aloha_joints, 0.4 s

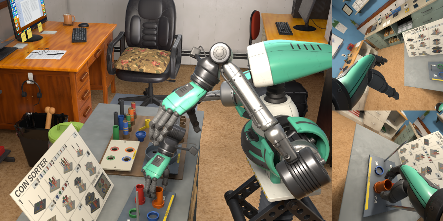R joints 78 31 -81 113 53 -67 40, 442 47 76, 0 -2 -100, 73 69 -1, 41, tips 15 19 125, 24 74 125, 7 74 125, -10 41 58, -22 41 51. L joints 140 64 -81 96 -92 110 -136, 425 331 480, 0 -1 -100, -96 -26 0, 96, tips 15 12 123, 21 -106 124, 4 -106 125, -13 -107 122, -28 -104 102. Torso joints 266. Base. Camera 548 1185 977, -10 -89 -45, -99 11 1
[2.440, 1.109, -1.411, 1.679, -1.613, 1.928, -2.377, 1.00, 0.015, 0.012, 0.123, 0.021, -0.106, 0.124, 0.004, -0.106, 0.125, -0.013, -0.107, 0.122, -0.028, -0.104, 0.102, 1.359, 0.549, -1.413, 1.981, 0.917, -1.174, 0.698, 0.42, 0.015, 0.019, 0.125, 0.024, 0.074, 0.125, 0.007, 0.074, 0.125, -0.010, 0.041, 0.058, -0.022, 0.041, 0.051, 0.266, 0.000, 0.000, 0.000]

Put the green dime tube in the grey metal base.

[2.440, 1.109, -1.410, 1.679, -1.613, 1.928, -2.377, 1.00, 0.015, 0.012, 0.123, 0.021, -0.106, 0.124, 0.004, -0.106, 0.125, -0.013, -0.107, 0.122, -0.028, -0.104, 0.102, 1.369, 0.548, -1.404, 1.984, 0.931, -1.185, 0.696, 0.45, 0.015, 0.017, 0.125, 0.024, 0.076, 0.125, 0.007, 0.075, 0.125, -0.010, 0.040, 0.063, -0.021, 0.040, 0.058, 0.266, 0.000, 0.000, 0.000]
